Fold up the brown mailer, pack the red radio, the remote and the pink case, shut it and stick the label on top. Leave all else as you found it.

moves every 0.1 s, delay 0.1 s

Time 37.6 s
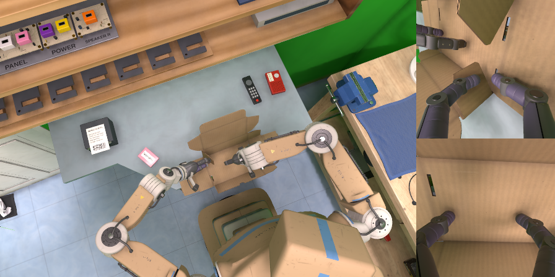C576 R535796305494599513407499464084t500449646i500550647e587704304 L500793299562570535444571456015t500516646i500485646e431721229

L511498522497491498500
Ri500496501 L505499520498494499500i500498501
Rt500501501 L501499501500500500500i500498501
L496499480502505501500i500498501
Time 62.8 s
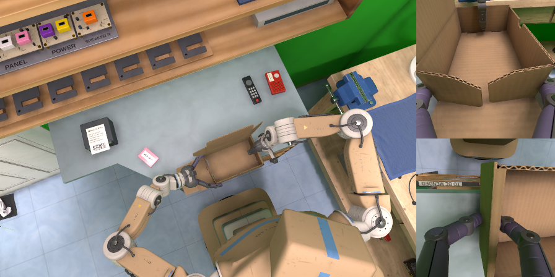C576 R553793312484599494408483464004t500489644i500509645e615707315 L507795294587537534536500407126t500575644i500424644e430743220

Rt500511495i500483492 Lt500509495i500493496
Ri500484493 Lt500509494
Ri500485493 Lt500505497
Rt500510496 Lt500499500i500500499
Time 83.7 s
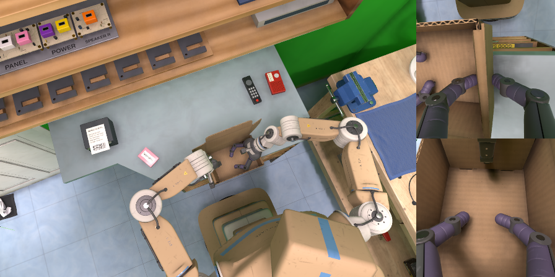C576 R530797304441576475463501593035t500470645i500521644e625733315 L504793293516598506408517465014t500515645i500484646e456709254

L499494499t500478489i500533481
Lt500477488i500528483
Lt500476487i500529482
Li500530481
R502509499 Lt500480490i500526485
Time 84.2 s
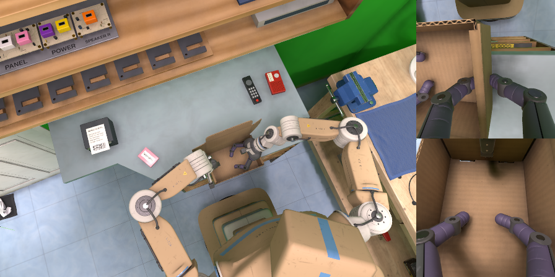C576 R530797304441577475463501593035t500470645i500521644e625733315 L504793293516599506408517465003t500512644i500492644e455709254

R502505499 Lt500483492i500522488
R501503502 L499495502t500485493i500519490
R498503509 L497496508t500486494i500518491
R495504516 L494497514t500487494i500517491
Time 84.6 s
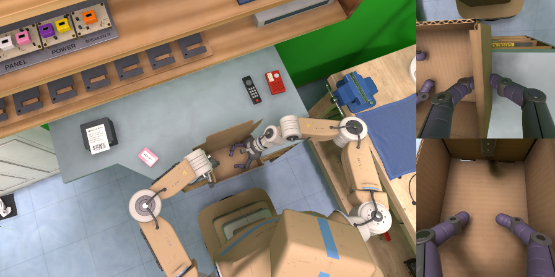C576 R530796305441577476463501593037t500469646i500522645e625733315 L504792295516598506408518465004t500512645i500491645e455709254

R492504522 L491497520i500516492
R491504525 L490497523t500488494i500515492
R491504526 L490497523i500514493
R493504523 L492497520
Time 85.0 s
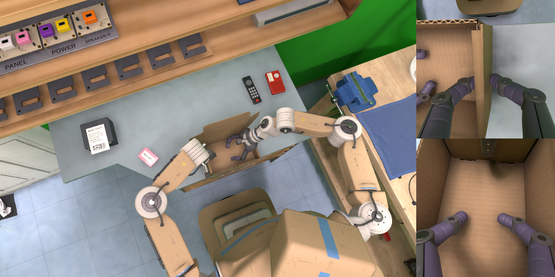C576 R526796314441577476463501593040t500467646i500524645e620731315 L500792304516598506408518465004t500512645i500491645e459709256

R495504517 L494497515t500488495
R497501511 L496497508
R500495504e497491500
R500488499501501501500t500503500i500505501e501491502
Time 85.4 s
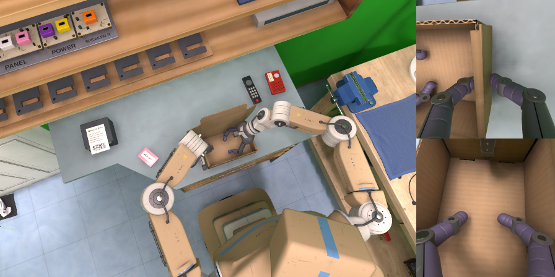C576 R524796321442578476463501593041t500468646i500525646e614730315 L498792310517598506408518465004t500512645i500491645e464709258

R499480494500500503500t500499500i500505500e506495501 L500501498t500488495i500515493
R499474490499500505500t500496500i500505500 L500504498
R499470487498500506500i500505500 L500504498
R493468486497500507500 L500502498
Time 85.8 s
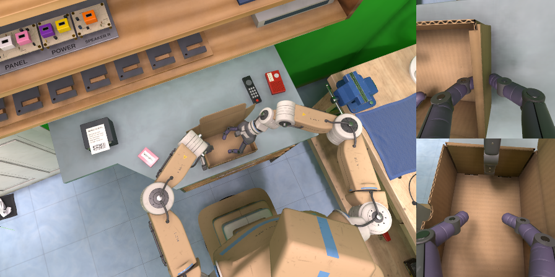C576 R523787319437574476464500593047t500467646i500531646e618727316 L498793310516598506408517465004t500511645i500490645e464709258

R484472487497500507500
R474481489497500507500
R468491491497500507500
R467497492497500507500
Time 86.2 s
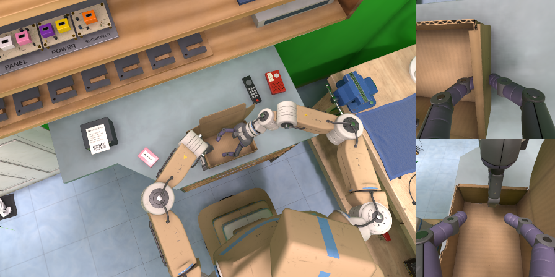C576 R515777314430566473464500593051t500466646i500533646e618726316 L498793310516598506408517465004t500511645i500490645e464709258

R471501492498500506500
R476502491499500505500
R482502492499501505500e487506497
R489501494
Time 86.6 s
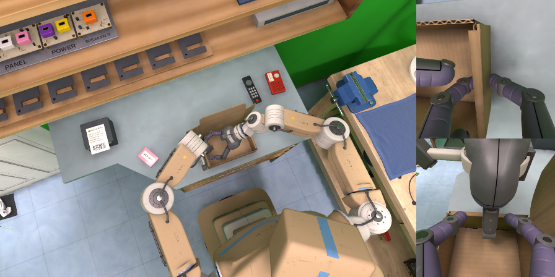C576 R502778310425559470463500593051t500466646i500534646e608730314 L498793310516598506408518465004t500511645i500490645e464709258

R496500497
hold
hold
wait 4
R501498498
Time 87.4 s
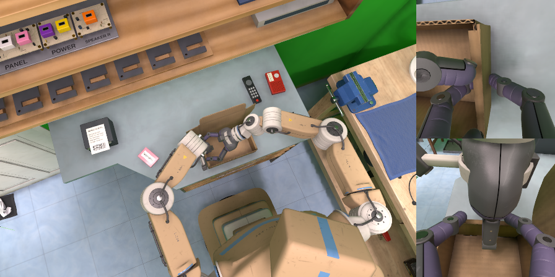C576 R500778310424558471464500593051t500466646i500534646e607731313 L498793310516598506408518465004t500511645i500490645e464709258

hold
hold
R501499499
R501502500
R503507502499501501500
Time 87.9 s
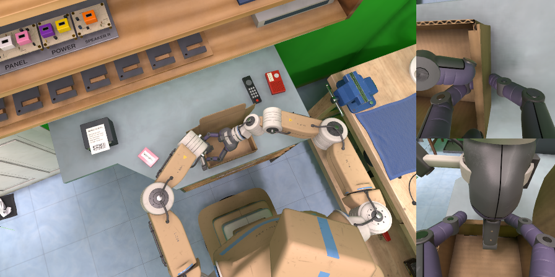C576 R500778310424558471464500593051t500466646i500534646e607731313 L498793310516598506408518465004t500511645i500490645e464709258

R503509502499502501500
R502508501
R502507500
R502510500
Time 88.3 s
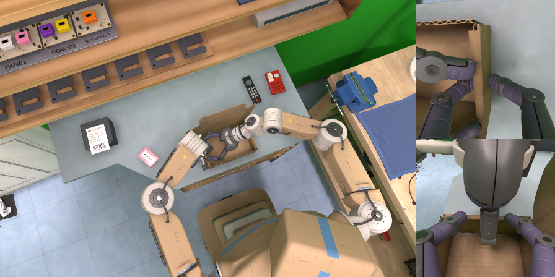C576 R501781311422556472466500594051t500466646i500533646e608734313 L498793310516598506408517465004t500511645i500490645e464709258

R502512500
R502514499i500502501
R502514499
Ri500503501
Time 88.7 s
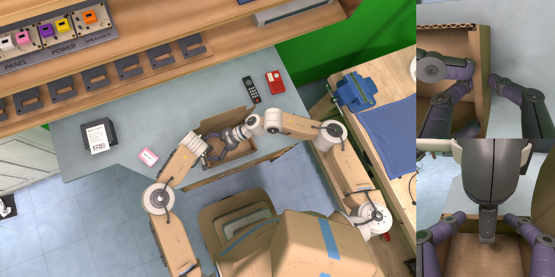C576 R501781311422555471466500594051t500465646i500532646e608735313 L497793310516598506408517465004t500510645i500490646e464710258

hold
Ri500504502
hold
R502510498i500505502 Lt500495498i500509497
R502505498t500502501 Lt500501500i500501500
R502500499 Lt500502500i500498500
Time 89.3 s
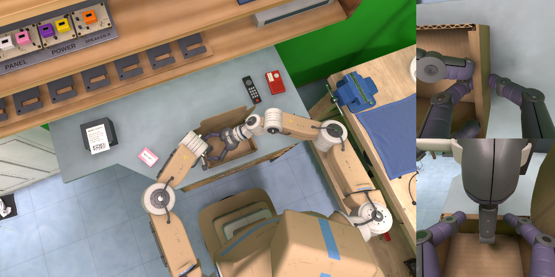C576 R501781311422555471466500594051t500465646i500532646e608735313 L497793310516598506408517465004t500510645i500489646e464710259

R502495499i500505502 Lt500504500i500496499
R501491499i500505501 L500497498t500511501i500489500
R500488498i500502500 L500492498t500513501i500487500
R501490497t500499499i500498499 L501491498t500509501i500491501
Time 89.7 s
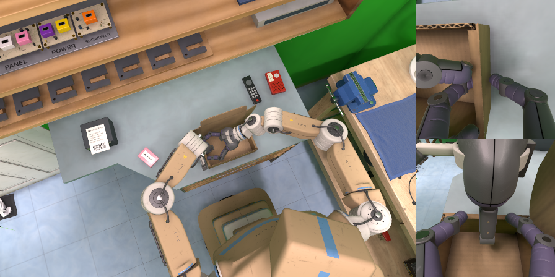C576 R501780311423557472466501594054t500466647i500537648e609733313 L497793310516598506408517465014t500515645i500485646e464709258

Ri500497499 Li500496500
hold
hold
hold
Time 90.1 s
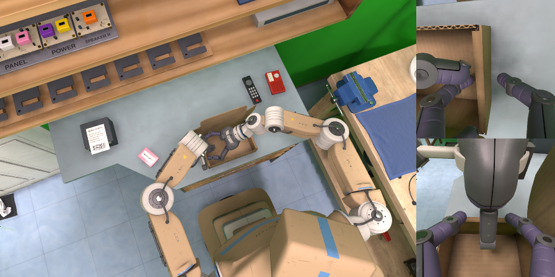C576 R501778311423557472466500594053t500465646i500535647e609732313 L498791310516598506408517465032t500524646i500476646e464708258

hold
L500499498
L500500497
hold
L500499498
hold
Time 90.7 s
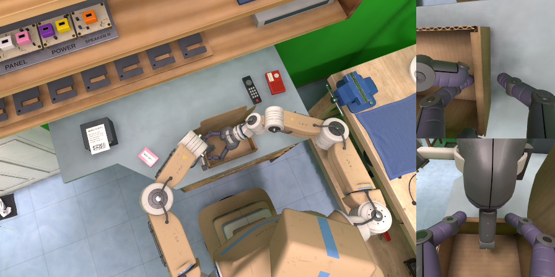C576 R501778311423557472466500594053t500465646i500535647e609732313 L497791310516598506408518465032t500524646i500476646e463709258

hold
R500497499 L501497498
R500492499e496500497 L501492499e503498502
R501485499e494498496 L500485499e503495502
R501480498e494493495 L500480498e503490501
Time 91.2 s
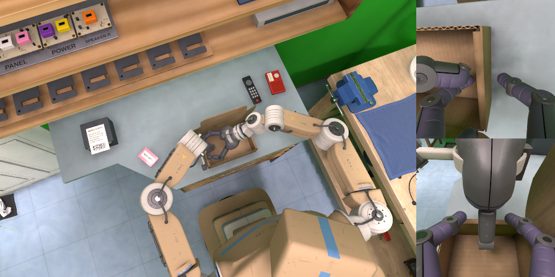C576 R501775311423557472466500594053t500465646i500535647e608732313 L497789310516598506408518465032t500524646i500476646e463708258

R501475498e493488495 L500475498e503486501
R501472498e493485496 L501472498e504483501
R500475499e494484496 L501475498e504484501
R500480499e494484497 L501480498e504486502
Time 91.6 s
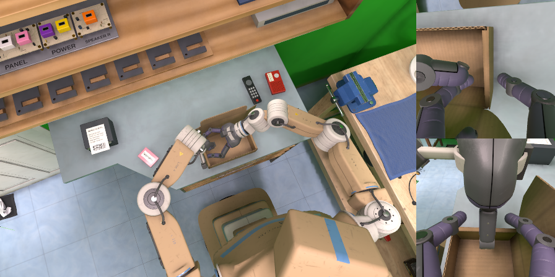C576 R501764311423557472466500594053t500465646i500534647e607728311 L497778310516598506408518465032t500524646i500476646e463702258

R501481498e495485497 L500481498e504486502
R501479499e495483497 L500479499e504484501
R501479498e495483497 L501479498e504484501
R500478498e495482497 L501478498e504483501
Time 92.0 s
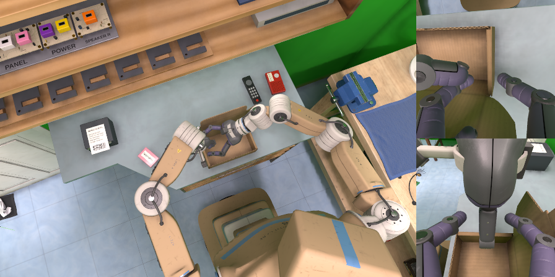C576 R501756311423557472466501594053t500465646i500534647e606721310 L497770310516598506408518465032t500524646i500476646e464695258

R501480498e494483497 L500479498e504484501
R501478499e494483497 L500479498e504484502
R501479499e494483497 L501480498e504485502
R501482498e494485496 L501482499e504486502
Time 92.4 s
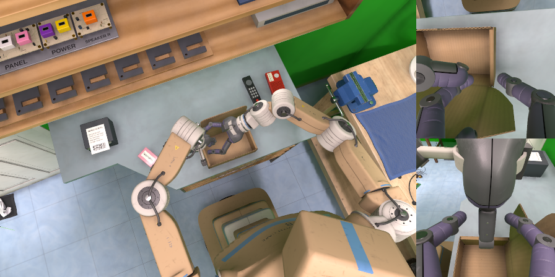C576 R501747311423557472466500594053t500465646i500534647e604714309 L497761310516598506408518465032t500524646i500476646e464687258

R501488498e494489495 L500488498e503489502
Re494495497
R500498498 L500498498
hold
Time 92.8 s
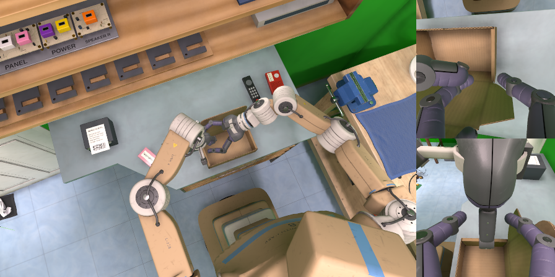C576 R501744311423557472466501594053t500465646i500534647e603710307 L497757310516598506408517465032t500524646i500476646e464683258

hold
hold
R518500501t500494500i500506499 L496501486500501501500e489499495
R536504504501499500500t500482500i500518499 L490506472500503502500e474497488
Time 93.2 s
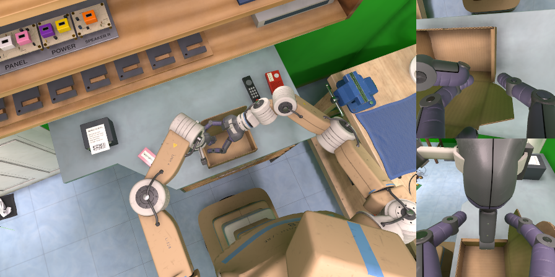C576 R502743311423557472466500594053t500465646i500535647e603711307 L497757310516598506408517465032t500524646i500476646e464683258

R551506506504498500500t500470500i500529500 L486510459500507504500e469494482
R560506507508495500500t500469500i500533500e552500505 L483512453499511506500e472488482
R565509508516490499500t500480501i500524500e554492505 L482514449498514507500e477486482
R565508508524485498500e553483504 L482513449498514507500e482483484
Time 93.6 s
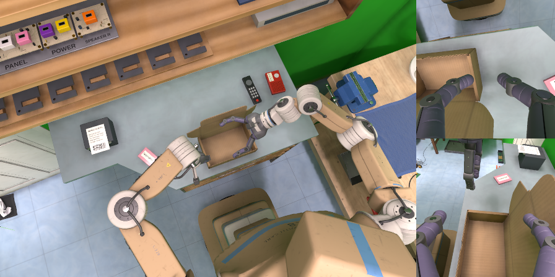C576 R525747315424560474461491592118t500432646i500567647e622715309 L490762292509599505403510477032t500524646i500476646e452680251

R564509508526482497500t500494499e549480501 L481514449497514506500e485487485
R564508508525480497500 L482513451497513506500e486496487
R563508508525479497500t500498499 L485510461498508504500
R564508508524479496500e542479490 L490507473
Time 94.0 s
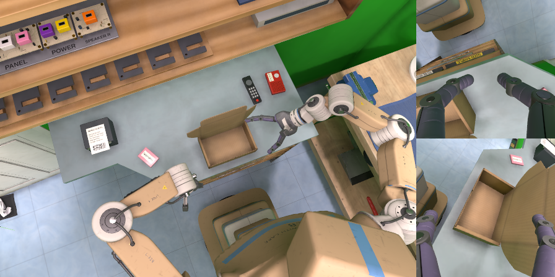C576 R554751319433571480438461568126t500425646i500574647e645708308 L482769270500600501400500496032t500524646i500476646e443675243

R563508508523479495500e538477489 L495503486
R563508509522478494500
R564508509522477494500
R562508508521477494500
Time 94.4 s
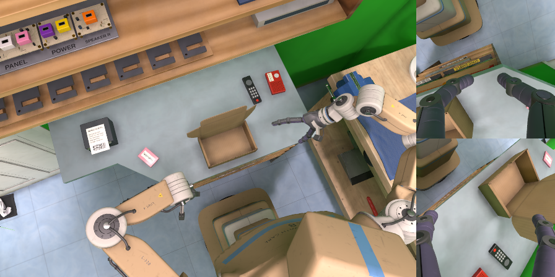C576 R582756323443581487419448528126t500425646i500574647e664699302 L480770265500600500400500497032t500524646i500476646e440676240

R564509508521476493500
R563508508520475492500
R562508507518475491500
R563508508517475491500
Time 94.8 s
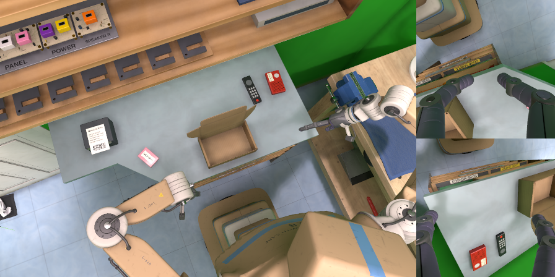C576 R611760328455589495413455481126t500425646i500574647e677693293 L480770265500600500400500497032t500524646i500476646e440676240

R562508508517474491500
R562508507516473490500
R563508508515473489500
R561508508514474488500
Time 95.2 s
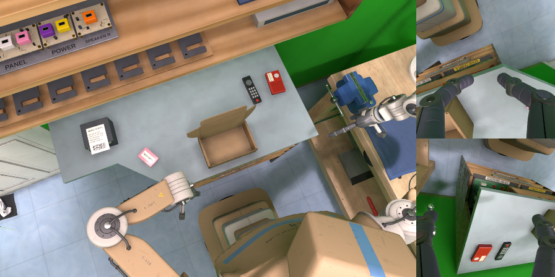C576 R639765332468595503424476439126t500425646i500574647e685689284 L480770265500600500400500497032t500524646i500476646e440676240

R563509508513474488500
R561508507510476489500
R555507507506485493500
R547506507503495497500
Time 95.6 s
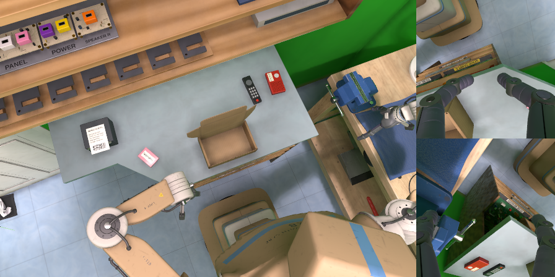C576 R667769336480598509449498414126t500425646i500574647e688687279 L480770265500600500400500497032t500524646i500476646e440676240

R537505505
R528503504
R516501502
hold
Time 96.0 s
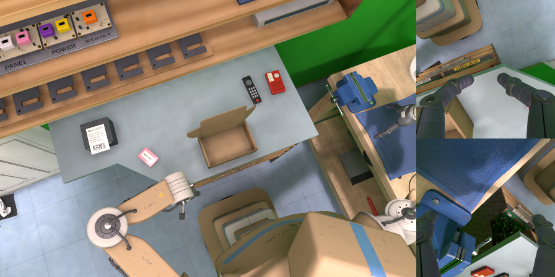C576 R683772339481598510451500413126t500425646i500574647e687689281 L480770265500600500400500497032t500524646i500476646e440676240

hold
hold
R499498498
L500499499500501500500
